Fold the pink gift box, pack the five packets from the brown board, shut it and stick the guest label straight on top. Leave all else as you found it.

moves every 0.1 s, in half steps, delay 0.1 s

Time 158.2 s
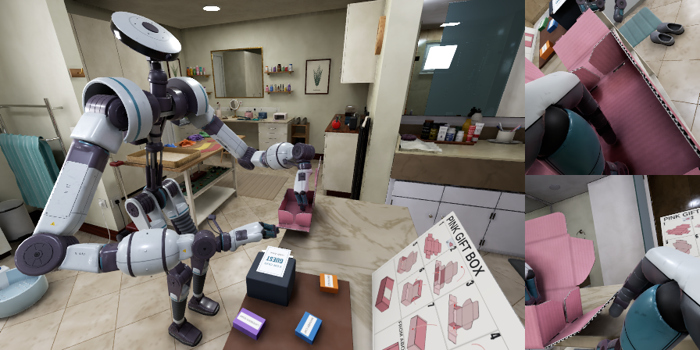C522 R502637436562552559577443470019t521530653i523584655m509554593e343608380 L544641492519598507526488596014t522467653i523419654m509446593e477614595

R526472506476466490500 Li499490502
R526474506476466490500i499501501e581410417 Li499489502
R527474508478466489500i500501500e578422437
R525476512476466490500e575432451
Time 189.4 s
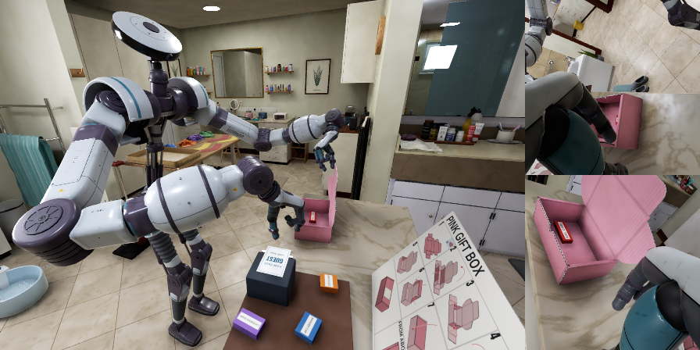C522 R513613402500600499589500546038t521518653i521597655m509554593e384574355 L577603518523588458587500549017t521468653i523416655m509446593e499587601

R442498394501468502500
R442500394501468502500
R443500393501468502500e461468486
R443500393501470502500
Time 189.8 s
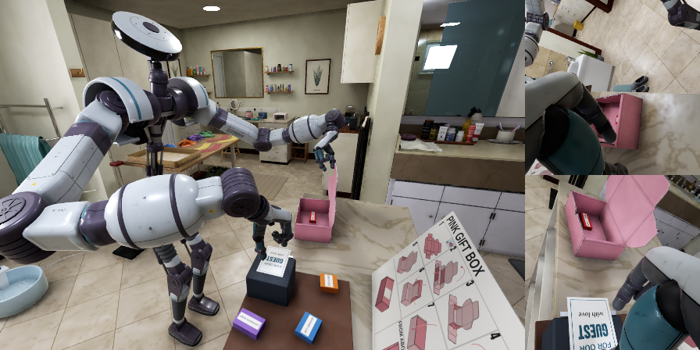C522 R501612381500600500577500564038t521518653i521597655m509554593e373567351 L577603518524588458587500549017t521468653i523416655m509446593e499587601

R443498393501470502500
R444502398499470503500
R450520410499472503500
R460542428499478503500
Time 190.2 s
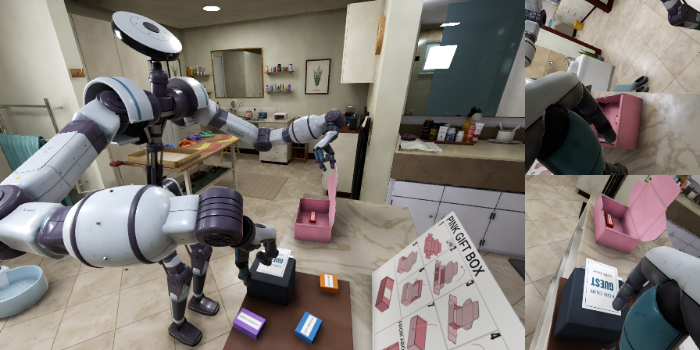C522 R489612358500600500560500580038t521518653i521597655m509554593e367562349 L577603518524588458587500549017t521468653i523416655m509446593e499587601

R475570457499488503500
R490582482
R498560497498498501500
R501526502
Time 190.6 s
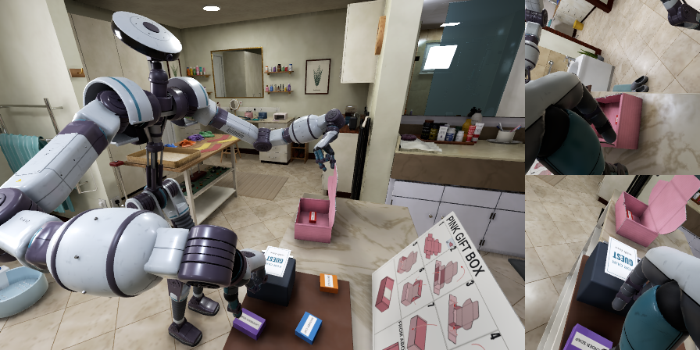C522 R484623351500600501553500585038t521518653i521597655m509554593e367566350 L577603518524588458587500549017t521468653i523416655m509446593e499587601

R500500500
hold
hold
hold
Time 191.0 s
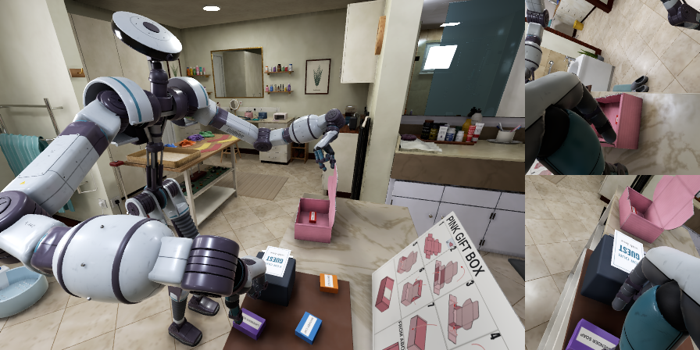C522 R484627351500600500553500585038t521518653i521597655m509554593e367567351 L577603518523588458587500549017t521468653i523416655m509446593e499587601

R501522497e500500500
R498542497500498500500t500503500i500498500
R497554495t500507500i500495500
R498548497t500510500i501492500
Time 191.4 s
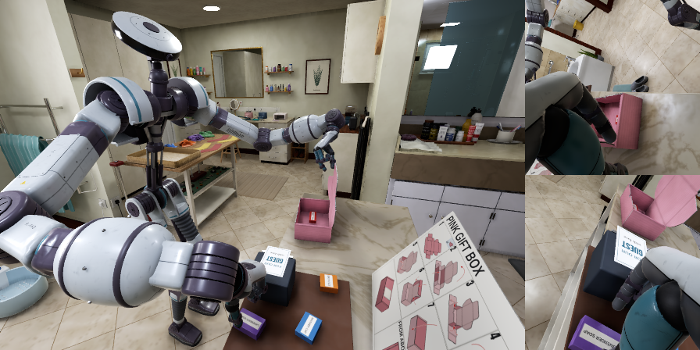C522 R484631350499600500552500585037t521519653i521597655m509554593e368567351 L577603518523588458587500549017t521468653i523416655m509446593e499587601

R498538497t500510500i501490500
R500530500t501505499i501494499m500500499
R501516502t501509498i501490498m500500496
Rt501510498
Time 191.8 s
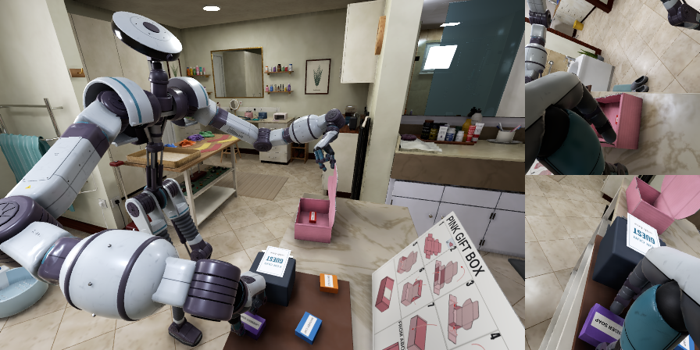C522 R484639350500600500552500585025t522527653i522589654m509554592e368571352 L577603518524588458587500549017t521468653i523416655m509446593e499587601

R500504500t501513498i502489498m500500496
Rt501513498m500500496
Rt501515497i502488498m500500496
R500496500t501515497i502487498m500500497
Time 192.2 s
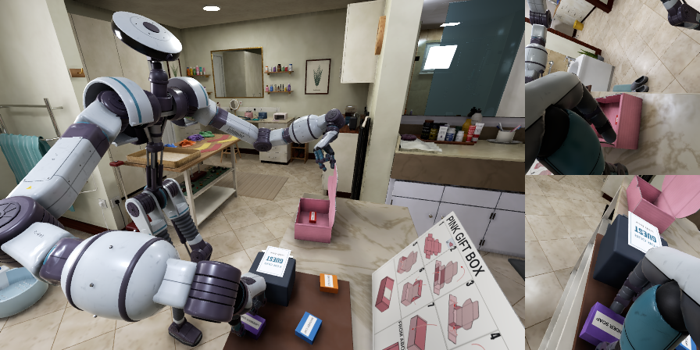C522 R484639350500600500552500585023t522527653i523588654m509555587e368571352 L577603518523588458587500549017t521468653i523416655m509446593e499587601

R500456500t501516497i502486497m500500497
R502412503t501517497i502484497
R509380513500504500500t501518496i502482496
R516390530500510500500e495462486
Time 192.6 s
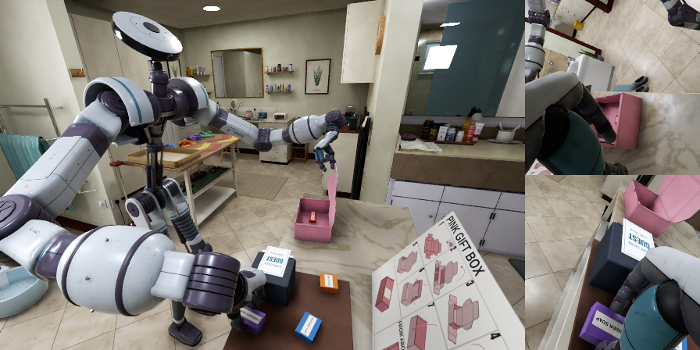C522 R484628350500600500552500585023t521528653i523588654m509555583e367566350 L577603518524588458587500549017t521468653i523416655m509446593e499587600

R535424558500520500500t502520496i503480496m500501498e502476492
R552460583500530500500
R562488601501536502500t502522495i503479495
R563498605502538499500i503478494m500500499
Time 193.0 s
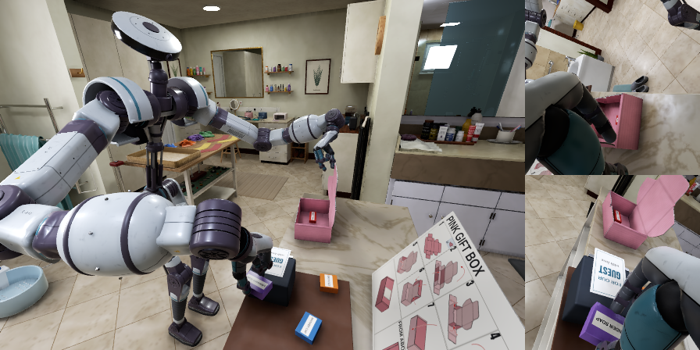C522 R492615363499600499565501576023t521529653i523588655m509555581e369564350 L577603518523588458587500549017t521468653i523416655m509446593e499587601

R564500607502538499500
R563500605501538497500t502521495i503479495m500500498
R564500604501538497500t502520495i502480495
R564500604501538497500e552526515
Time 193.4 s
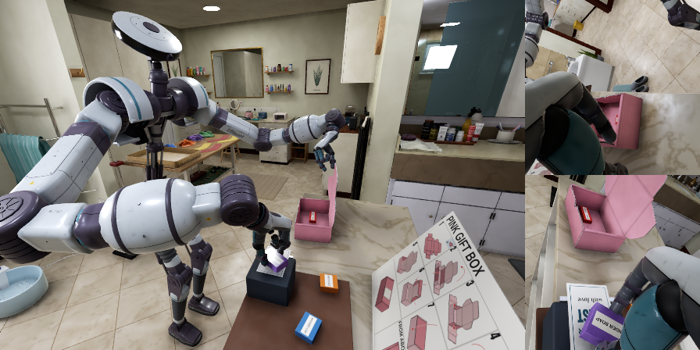C522 R503615381498600500581501559023t521529653i523588655m509555580e374568351 L577603518523588458587500549017t521468653i523416655m509446593e499587601

R565500606499538498500i503481495
R564502607499538498500
R564500607499538498500
R563500605499538498500
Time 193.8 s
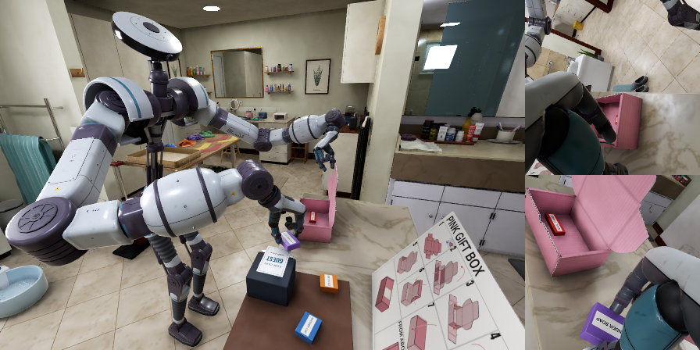C522 R517615404499600500594501533023t521528653i523588654m509555579e390576358 L577603518523588458587500549017t521468653i523416655m509446593e499587601

R563500605499538498500t503522495i503479495
R565502606499538498500
R565502606499538498500
R565502606499540498500
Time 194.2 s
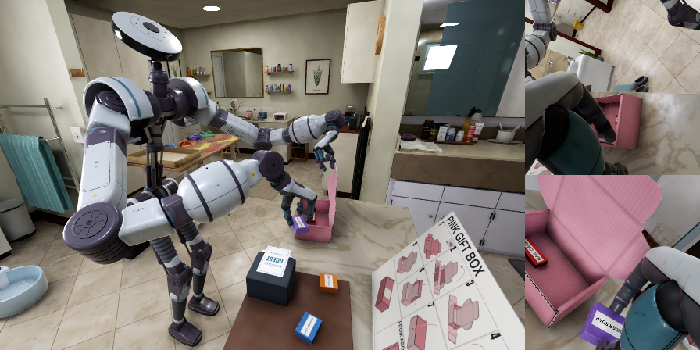C522 R530615425499600501600501508023t522529653i523588655m509555579e409585369 L577603518524588458587500549017t521468653i523416655m509446593e499587601

R564500607497540499500
R561506603497536499500e602528588
R552526586497530499500e575526577
R536548560497522499500e545528561
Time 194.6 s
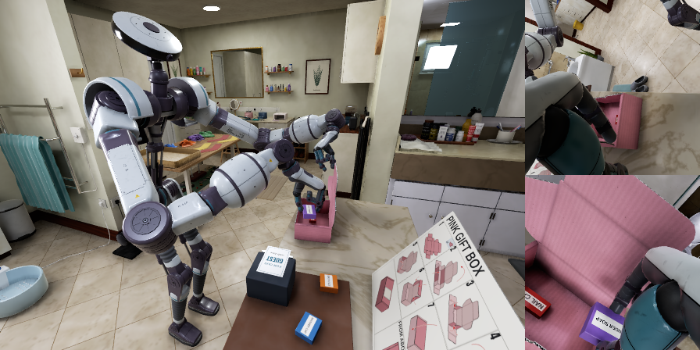C522 R541615443499600501599501485023t522529653i523588655m509555579e425591382 L577603518523588458587500549017t521468653i523416655m509446593e499587601

R517542532497512499500e519522538
R505520511
hold
hold
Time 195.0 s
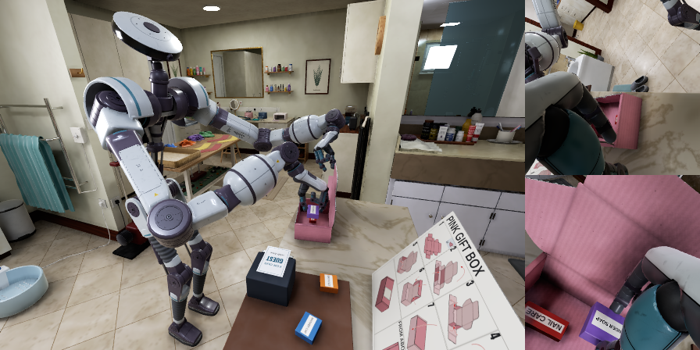C522 R546621451499600500597501474023t522529653i523588655m509555579e431594391 L577603518523588458587500549017t521468653i523416655m509446593e499587601

hold
hold
R501534502
R501566502
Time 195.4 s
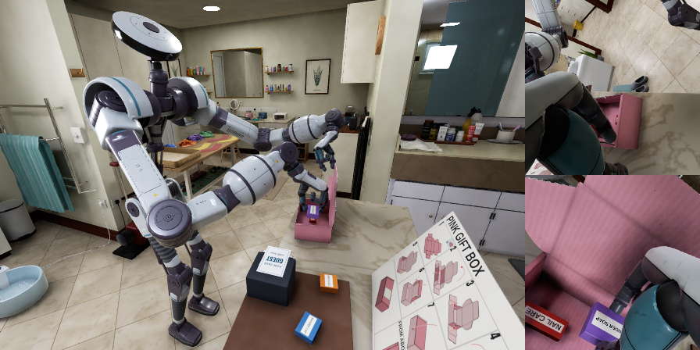C522 R546622451499600500597500475023t522529653i523588655m509555579e430595391 L577603518523588458587500549017t521468653i523416655m509446593e499587601

R499590503
R500582500e480526509
R499562503e483518504
R498540501t501516497i501484497
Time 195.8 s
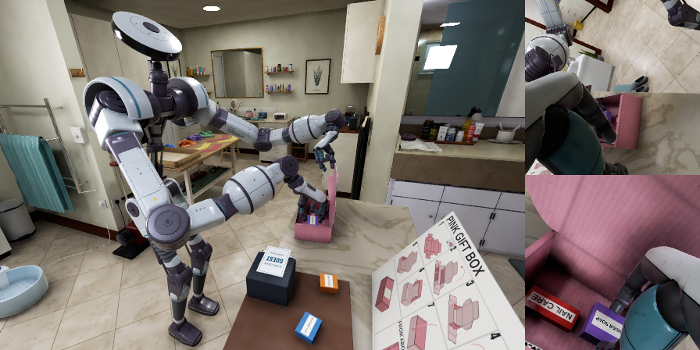C522 R546636452499600500597501475023t522529653i523588655m509555579e427600393 L577603518523588458587500549017t521468653i523416655m509446593e499587601

R498518501t500505499i500495499
Rt500499500i501500500
Ri500501500
Rt500499500
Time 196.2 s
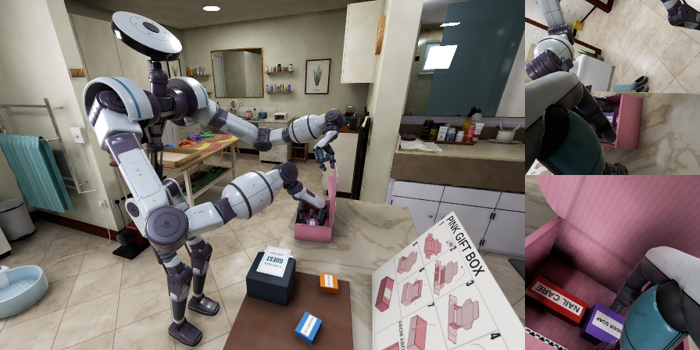C522 R545641452500600500597500475025t522527653i522589655m509555579e426601393 L577603518524588458587500549017t521468653i523416655m509446593e499587601

Ri500501500
Rt500497500i500502500
Rt500496500i500503500
hold
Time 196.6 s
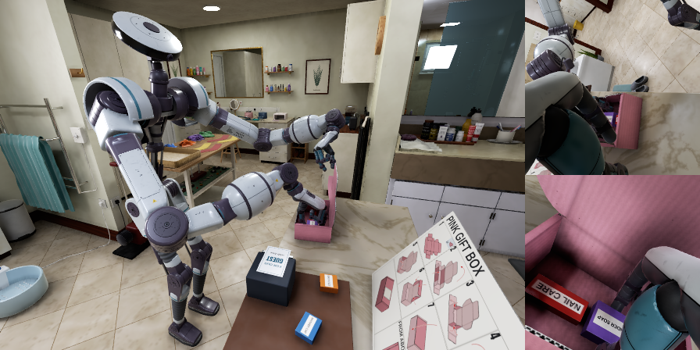C522 R545641452499600500597501475028t522525653i522591655m509555579e426601393 L577603518523588458587500549017t521468653i523416655m509446593e499587601

Ri500501500m500499506
R500492500m500500507
R500456500m500500507
R500414500m500500504
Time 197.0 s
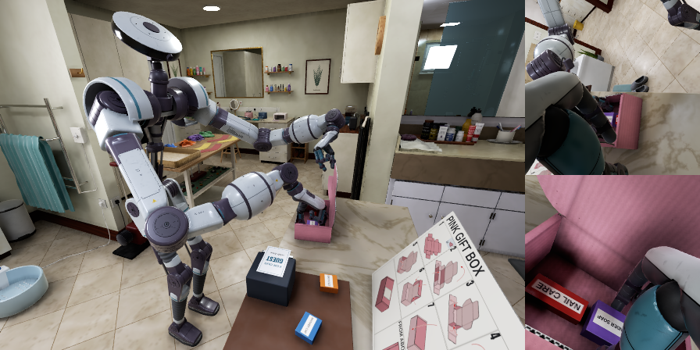C522 R545641452499600500597501475031t522523653i522593655m509555584e426601393 L577603518523588458587500549017t521468653i523416655m509446593e499587601

R498386494500496500500m500499504e523458477
R490392485500490500500t500499500i499502500m500499504e514452468
R479418466500478500500t500495500i499505500m499500504e489456449
R468448449501468502500t500493500i499507500e461464437
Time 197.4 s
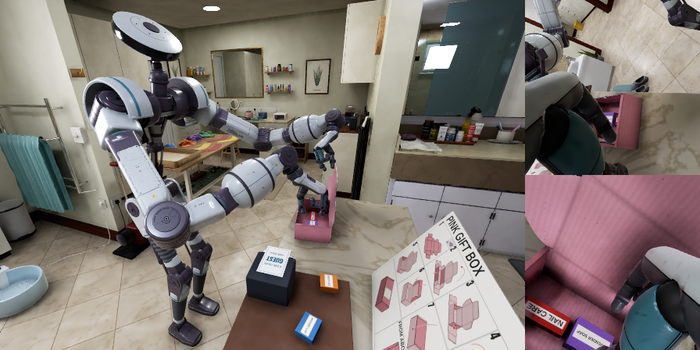C522 R545622450500600499597500477031t522522653i522593655m509554590e429594389 L577603518523588458587500549017t521468653i523416655m509446593e499587601

R461476437501462502500e442470430
R460490435501460502500m500500501
R461498437501460502500t500499500
R461502437503460501500
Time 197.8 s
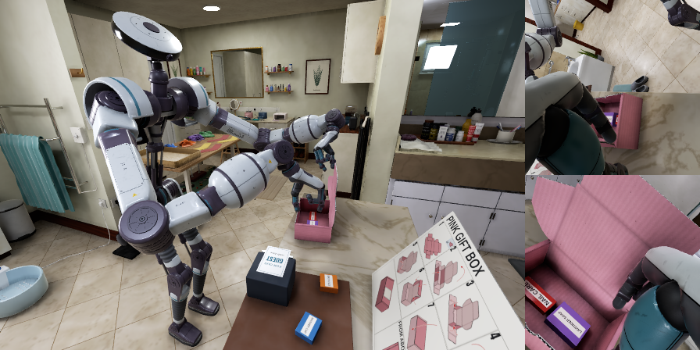C522 R537615438500600499600500505041t522516653i521600655m508554593e417586374 L577603518524588458587500549017t521468653i523416655m509446593e499587601

R461502437503460501500
R463502436503460501500
R470500436501460502500
R476500434501460502500
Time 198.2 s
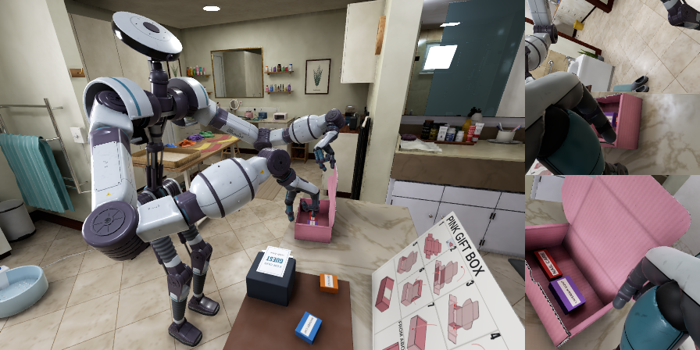C522 R529615426500600499595500532042t522515653i521600655m508554593e405581365 L577603518523588458587500549017t521468653i523416655m509446593e499587601

R485502435501460502500
R492502435503460501500
R500502437503460501500
R506500435501460502500
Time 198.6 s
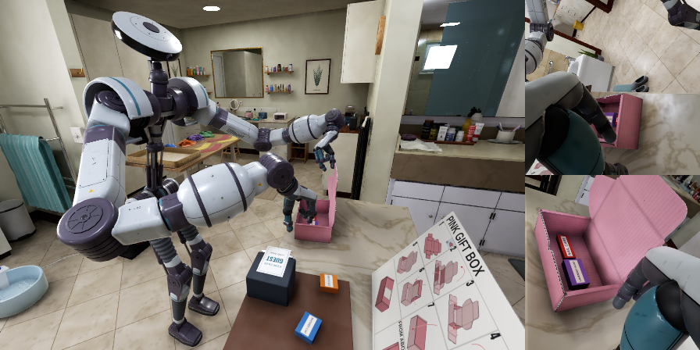C522 R526615415500600499584500554042t521515653i521600655m508554593e402577361 L577603518524588458587500549017t521468653i523416655m509446593e499587601

R515500437501462502500
R522500436501462502500
R529502436500460500500
R535500437498460501500
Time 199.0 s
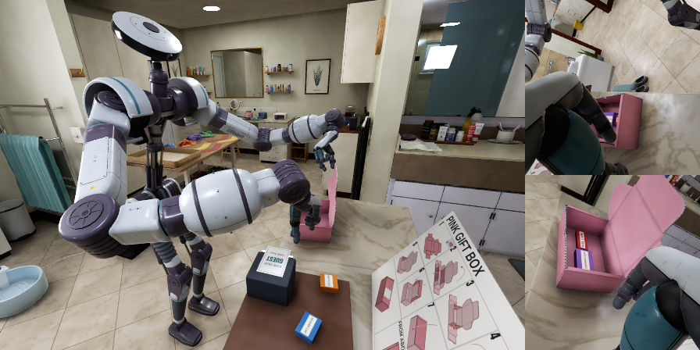C522 R529615402500600500567500574042t521515653i521600655m508554593e405575362 L577603518524588458587500549017t521468653i523416655m509446593e499587601

R536500436498460501500
R536502436498462501500
R536514436498462501500
R534528440498462501500
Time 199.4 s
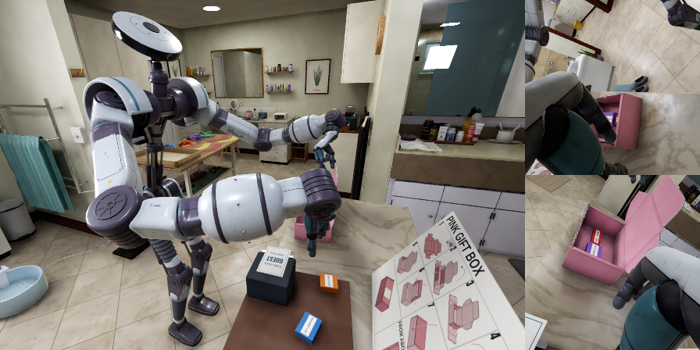C522 R536615388500600501541499591042t521515653i521600655m508554593e422570368 L577603518524588458587500549017t521468653i523416655m509446593e499587601

R527554455498470501500e567484537
R518572470497482499500e546496531
R507558485496492501500e522504519
hold
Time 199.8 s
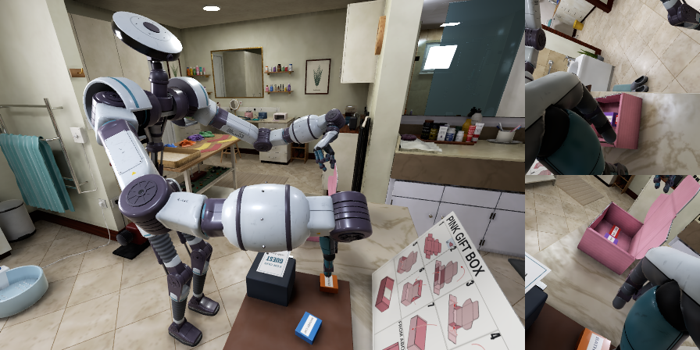C522 R541624380500600502524499597042t521515653i521600655m508554593e432569373 L577603518523588458587500549017t521468653i523416655m509446593e499587601

hold
hold
hold
R503524501
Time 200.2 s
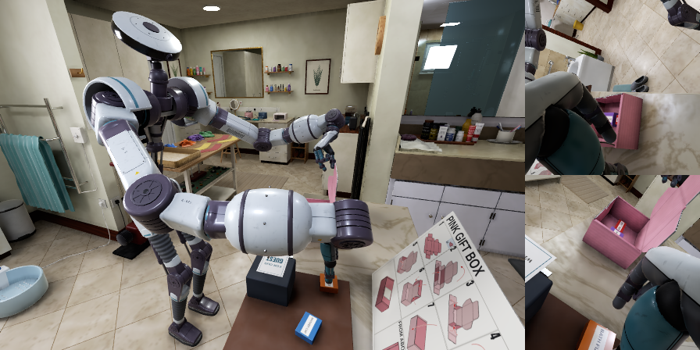C522 R541627379500600500523500597042t521515653i521600655m508554593e432569374 L577603518524588458587500549017t521468653i523416655m509446593e499587601

R503542501t500502500i500498500
R503554501500498500500t500506500i500495500
R502544499t500509500i501491500
R502536499t500511500i501490500
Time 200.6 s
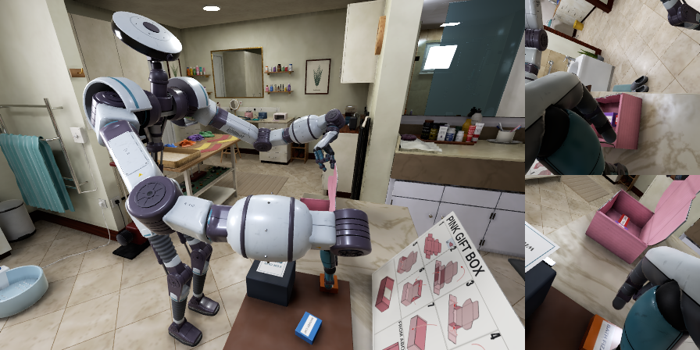C522 R542635379500600500522500597036t521519653i521597655m508554593e434572377 L577603518523588458587500549017t521468653i523416655m509446593e499587601

R498528501t500505499i501494499m500500499
R500516500t500505499i500494499m500500497
R500508500t501506499m500500496
R500504500t501509499i501492499m500500496
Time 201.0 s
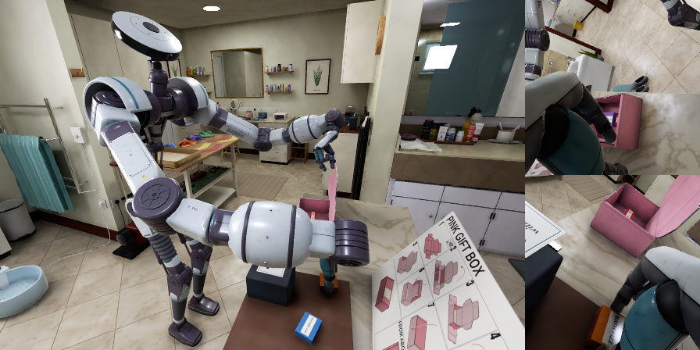C522 R541639379500600500522500598028t521524653i522590654m508554591e435573378 L577603518524588458587500549017t521468653i523416655m509446593e499587601

Rt501510499i501491499m500500497
Rt501511499i501490499m500500497
R500496500t501512498i501489498
R500460500t501513498m500500498
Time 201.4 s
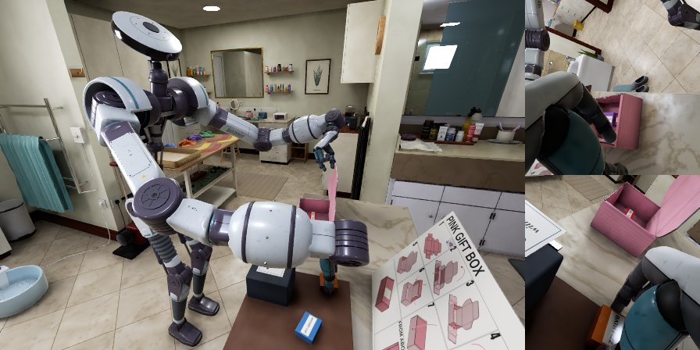C522 R541639379500600500522500598028t521524653i522590654m508554586e434573378 L577603518523588458587500549017t521468653i523416655m509446593e499587601

R500418500t501514498i501488498
R500388507t501515498i502487498m500500498e490460471
R495394525t501516497i502486497e489464474
R491424554i502484497
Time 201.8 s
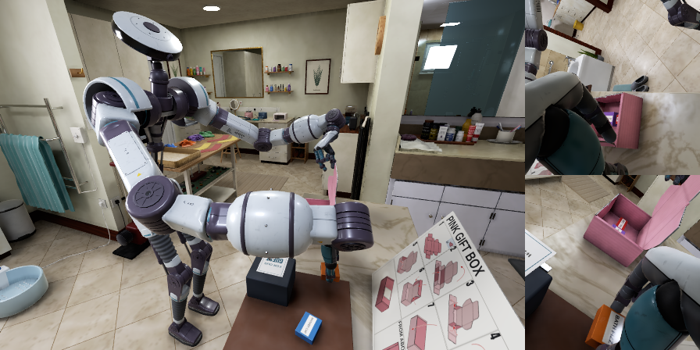C522 R542626379500600499522501597027t521525653i522590655m508554585e433569374 L577603518524588458587500549017t521468653i523416655m509446593e499587600

R490454584t501517497i502483497m500501499
R487482604501502502500
R488492610t502519496i503481496m500500498
R491500613e493522507
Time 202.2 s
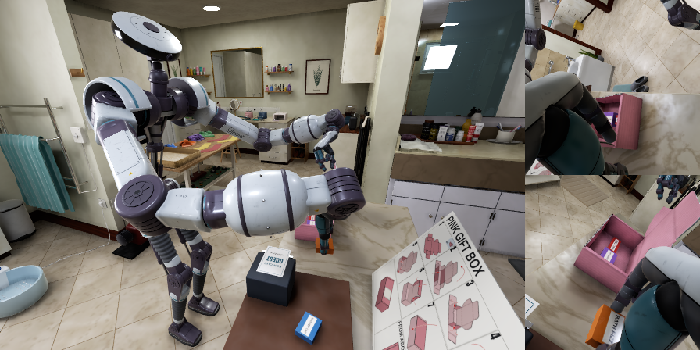C522 R540615394500600499523501597027t521525653i522590655m508555583e429569371 L577603518523588458587500549017t521468653i523416655m509446593e499587601

R495500613503502501500t502521496i503480496m500500498e501520512
R501502614i503479495m500501498e510518518
R509502612m500501498
R517500612t502520496
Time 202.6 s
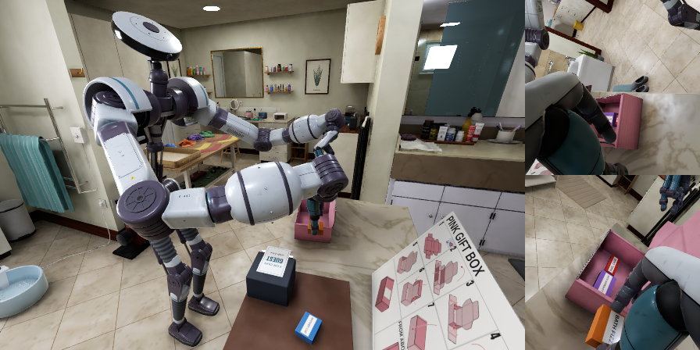C522 R538615419499600499524501597027t521526653i522590655m508556580e430574375 L577603518523588458587500549017t521468653i523416655m509446593e499587601

R523500611502502499500i502480496m500500499
R524502609t502519496i502481496
R525506604
R520526586e531514537
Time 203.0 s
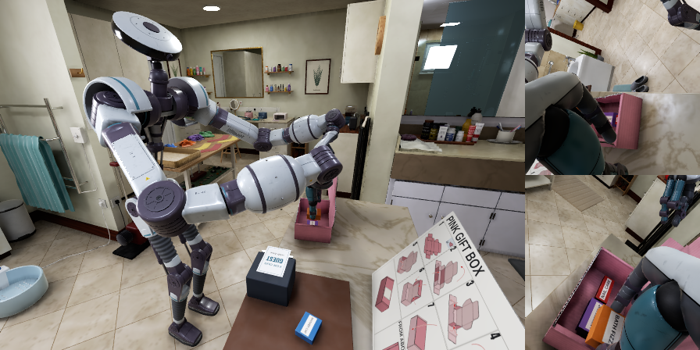C522 R542615439499600500525501597027t521526653i522590655m508556579e436576381 L577603518523588458587500549017t521468653i523416655m509446593e499587601

R515546560500502500500
R508540529i503482496
hold
hold
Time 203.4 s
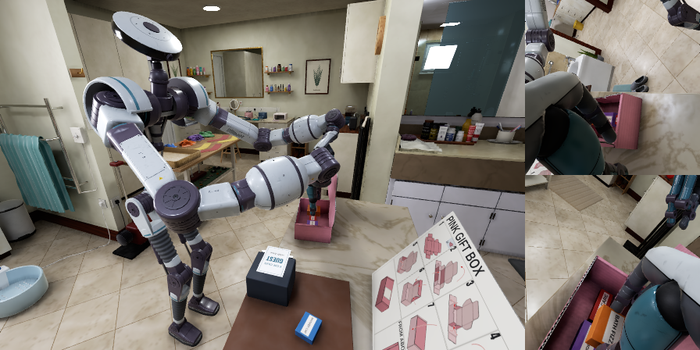C522 R546622452499600499526501597027t521526653i522590655m508556579e441580388 L577603518523588458587500549017t521468653i523416655m509446593e499587601

hold
hold
hold
R503524501
